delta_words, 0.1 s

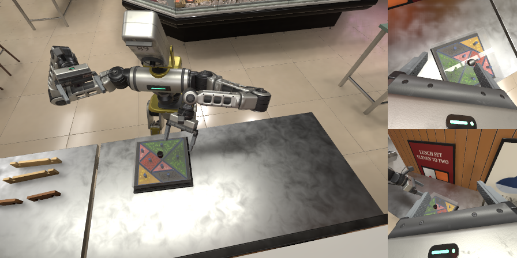R -395 475 496, 57 26 -78, -75 -20 -62, 110. L -77 697 424, -26 81 -53, -90 0 44, 110. Base. Camera 1782, -1 81 58, 100 1 0

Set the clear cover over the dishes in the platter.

done
